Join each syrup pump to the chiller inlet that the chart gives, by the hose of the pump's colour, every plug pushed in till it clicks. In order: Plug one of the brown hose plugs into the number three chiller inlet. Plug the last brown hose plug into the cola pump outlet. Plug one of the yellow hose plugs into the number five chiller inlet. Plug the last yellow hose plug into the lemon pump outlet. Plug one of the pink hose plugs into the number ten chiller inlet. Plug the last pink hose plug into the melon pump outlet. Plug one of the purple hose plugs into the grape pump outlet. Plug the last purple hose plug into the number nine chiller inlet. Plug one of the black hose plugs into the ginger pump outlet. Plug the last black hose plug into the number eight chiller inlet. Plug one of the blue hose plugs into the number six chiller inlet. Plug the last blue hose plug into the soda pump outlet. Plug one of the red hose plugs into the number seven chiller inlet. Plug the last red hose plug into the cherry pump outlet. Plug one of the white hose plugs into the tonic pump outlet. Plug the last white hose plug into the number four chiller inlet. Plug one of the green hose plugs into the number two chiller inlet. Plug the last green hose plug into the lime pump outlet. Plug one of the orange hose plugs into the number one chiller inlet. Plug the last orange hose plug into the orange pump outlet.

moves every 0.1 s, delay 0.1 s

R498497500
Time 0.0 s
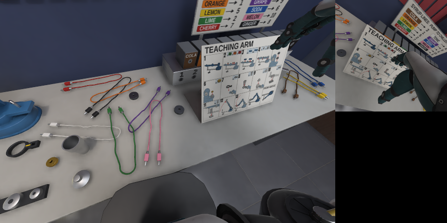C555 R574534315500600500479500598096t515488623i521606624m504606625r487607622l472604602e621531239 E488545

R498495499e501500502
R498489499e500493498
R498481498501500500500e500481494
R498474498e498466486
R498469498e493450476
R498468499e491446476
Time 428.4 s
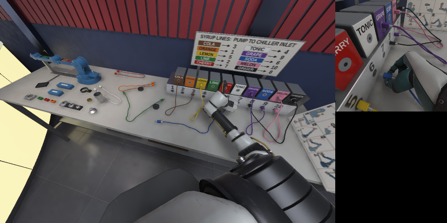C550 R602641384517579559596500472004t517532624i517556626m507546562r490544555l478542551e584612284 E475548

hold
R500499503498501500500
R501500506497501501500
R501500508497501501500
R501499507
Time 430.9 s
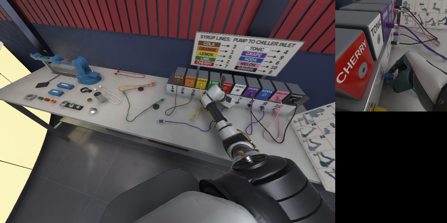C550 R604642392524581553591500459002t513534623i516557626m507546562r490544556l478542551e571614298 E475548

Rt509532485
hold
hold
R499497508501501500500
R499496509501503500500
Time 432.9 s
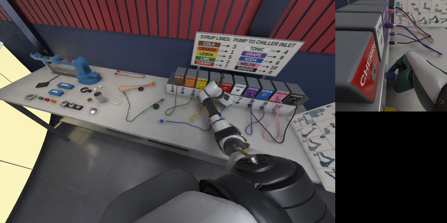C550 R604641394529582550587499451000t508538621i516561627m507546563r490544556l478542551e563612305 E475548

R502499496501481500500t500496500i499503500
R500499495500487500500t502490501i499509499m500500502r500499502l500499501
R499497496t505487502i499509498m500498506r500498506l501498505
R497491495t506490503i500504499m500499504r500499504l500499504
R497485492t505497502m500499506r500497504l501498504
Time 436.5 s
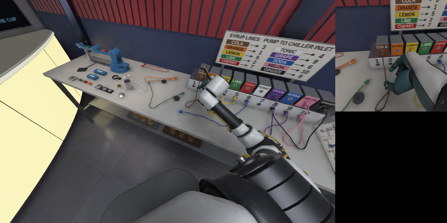C550 R550606391464577552573490567016t514525624i515569626m506543574r490540566l479539559e590605287 E475548

hold
hold
hold
hold
hold
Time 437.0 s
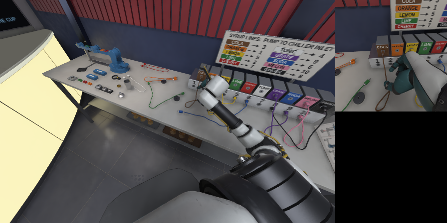C550 R549605391464577552573489567016t514525624i515569626m506543574r490540566l479539559e590605288 E475548

hold
R486500495500493499500
R474505490500485497500
R464517484498479497500
R462530480495476497500
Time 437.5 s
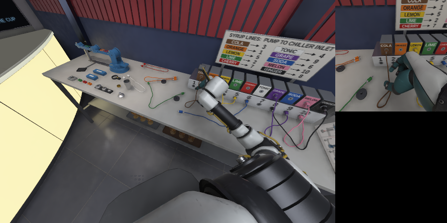C550 R545607389460578548566488574016t514525624i515569626m506543574r490540566l479539559e589606286 E475548

R464540478494477498500
R469546476493478499500
R472549476493480501500
R476546477494482503500
R483539482496487503500
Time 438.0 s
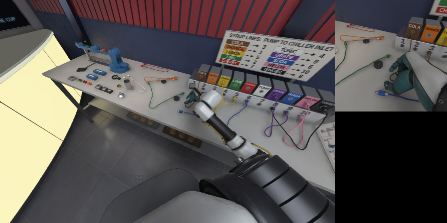C550 R529625379450583525536494593016t514525624i515569626m506543574r490540566l479539559e585615277 E475548

R491527489498492501500
R496514495499496500500
R498504499
hold
hold
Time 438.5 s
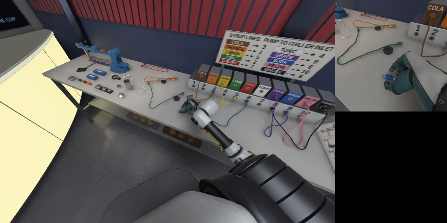C550 R523640372444582512520500598016t514525624i515569626m506543574r490540566l479539559e582619272 E475548

hold
R500505504
R501511508500501501500
R500515507
R500514503
R499511500
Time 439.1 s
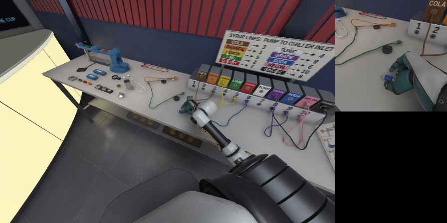C550 R524644374443582512521500598016t514525624i515569626m506543574r490540566l479539559e580621272 E475548

R499507499
R499503499
hold
hold
Rt500504500i500494500
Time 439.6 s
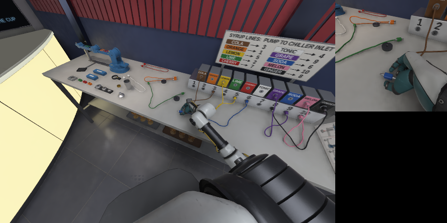C550 R524648375443582512521500598016t515525624i515569626m506543574r490540566l479539559e578622271 E475548

hold
Rt500504500i500493500
Rt500504500i501494500
Rt500504500i501494500
Rt500504500i501493500
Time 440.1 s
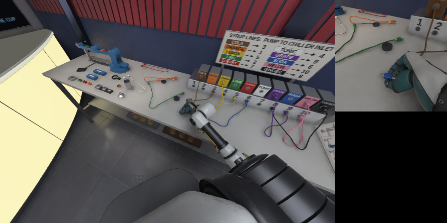C550 R524648375443582512521500598007t515530624i515561626m506543574r490540566l479539559e578622271 E475548

Rt500501500i500497499
Rt501513496i502486494m500500499r500501499l500501499
Rt503526490i505475488m500500497r500500497l500500498
Rt504530487i506472486r500500497l501500497
Rt503522492i504479491m500500497r500500497l501501497
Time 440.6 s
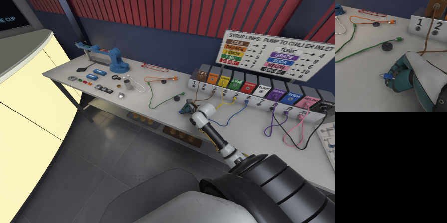C550 R524648375443582512521500598003t515533624i516556625m506543572r490540564l479539558e578622271 E475548

Rt502515495i503485494m500500497r500500497l501501497
Rm500500497r500500497
Rm500500497r500500497l500500498
Rm500500497r500501497l500500498
hold
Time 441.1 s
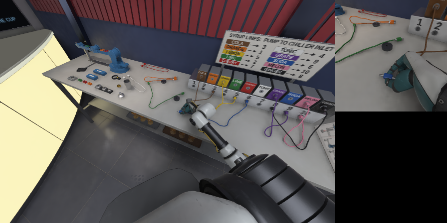C550 R524648375443582512521500598003t515533624i517557626m507544567r490540559l479540554e578622271 E475548

R499492499m500500497l500501498
R499482499
R502469503499502499500m500501498r500501499
R506459508498505497500
R511454514498509496500t502517494i502483493m500501499r499501499l500501499
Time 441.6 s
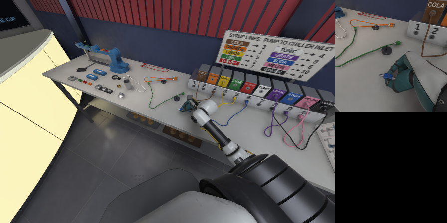C550 R524640375444582512523501597003t515533624i517557626m507544564r490541557l479541551e580620273 E475548

R516454516499511495500t502515495i501485494r499501499
R519455518499513495500r500501499
R522457518500514496500
R525459517500516497500t503517494i503484493r500501500
R529461515500517497500t503515495i503485494
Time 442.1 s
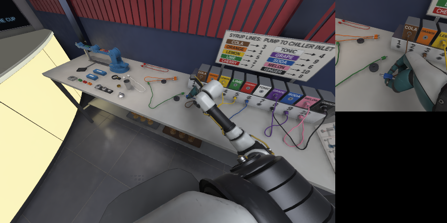C550 R534618384454586522543500590004t515533624i516557625m507545563r490542556l478542551e584612286 E475548

R530466512499517497500t502517494i503484493
R529473510499517498500t502515495i503485494m500500499
R522482507499514499500t502517494i502484493
R510491503t503520493i503480492
Rt502515495i502485494
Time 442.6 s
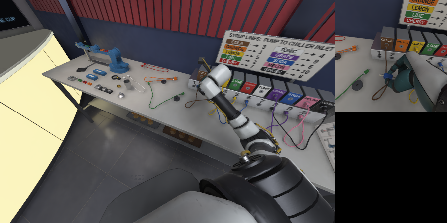C550 R548605390464588532565500576004t515533624i516557625m507545562r490543556l478542551e586604294 E475548

R499498499500500499500
hold
Rt503515495
hold
hold
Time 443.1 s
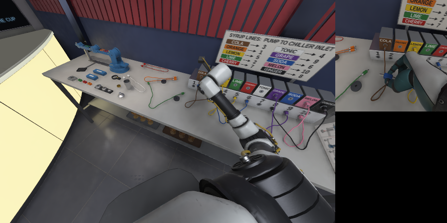C550 R549605390464588532566500575004t515533624i516557625m507545562r490543556l478542551e585604295 E475548

B501499498
B504495489
B509489475
B514482460
B519476447
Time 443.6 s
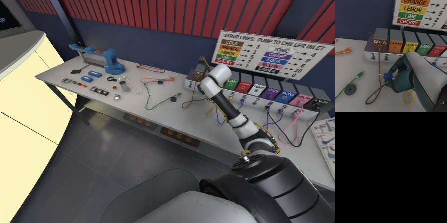C550 R549605390465588532566499575004t516533624i516557625m507545562r490543556l478542551e585604296 E475548

B523470435
B525467428
B526465423
B527464421
B526465424
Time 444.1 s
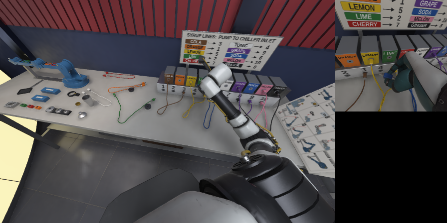C550 R549605390464588531566500575004t516533624i516557625m507545562r490543556l478542551e583603295 E475548

B524468430
Rt500515495 B520473440
B517477450
B513484464
B508491479
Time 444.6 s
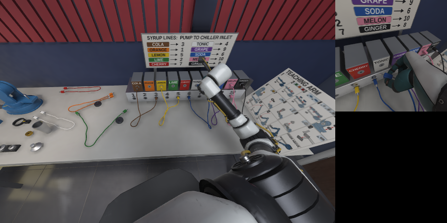C550 R548605389464588531566500575004t516533624i516557625m507545562r490543556l478542551e585603294 E475548

hold
hold
hold
hold
hold
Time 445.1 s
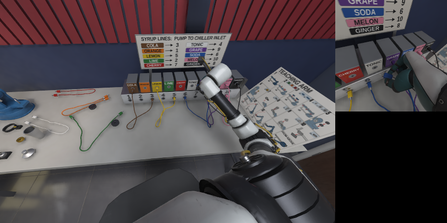C550 R548605390464588532566499575004t516533624i516557625m507545562r490543556l478542551e585604295 E475548

hold
hold
hold
hold
hold
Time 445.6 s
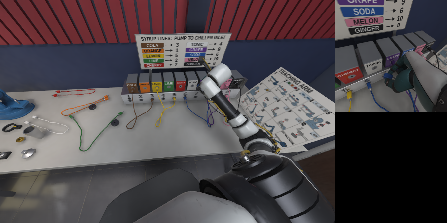C550 R549605390464588532566500575004t516533624i516557625m507545562r490543556l478542551e585604295 E475548

hold
hold
R510498501499506499500
R522498502498513499500
R535497503498522498500
R543499503499527497500
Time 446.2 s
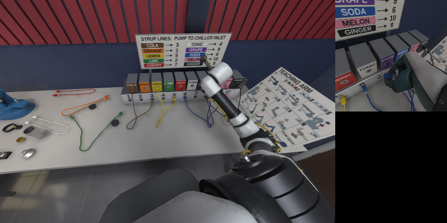C550 R555605391469589534574500567004t516533624i516557625m507545562r490543556l478542551e586603295 E475548

R547503504501529497500t500517494i503483493
R546508505503530498500t500520493i503480492
R542517508505530500500t501524491i504477490
R535525511506528502500t502527489i505474488
R521526512507521503500t503529487i506471485
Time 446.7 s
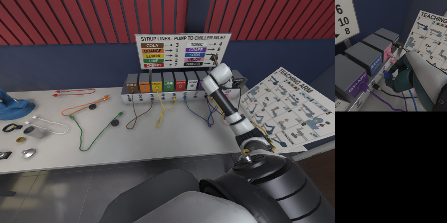C550 R578610395491588547597498524003t515533624i516557625m507545562r490543556l478542551e582605297 E475548

R508519511507514503500t504532485i506468482
R500510506
Rt504525490i505474488
Rt502517494i503482493r500501499
Rt502514495i503485494
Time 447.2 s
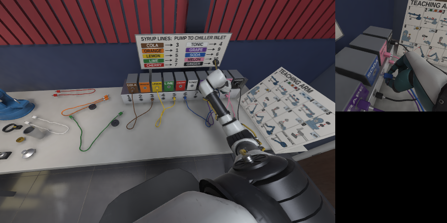C550 R582617399496584555600500507003t514534624i516557625m507545562r490543556l478542551e575609298 E475548

hold
hold
hold
hold
hold
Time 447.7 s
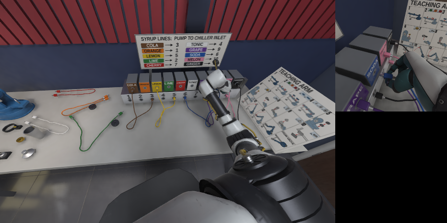C550 R582617399496584555600500507003t514533624i517557626m507545562r490544555l478542550e575610298 E475548

hold
hold
R500498504499507500500
R499499507499513500500t503515495r500499500
R497499509499511500500t504516495i502483494
R497499507t503515495i501485494
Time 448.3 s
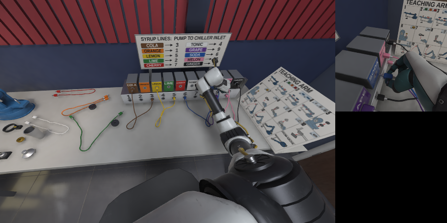C550 R582617401502584554600500496003t515533624i517557626m507545562r490543555l478542550e569610302 E475548

R499498506
R500498504i502485494
R499497503
R499498503
R498498504t504518494i504481492
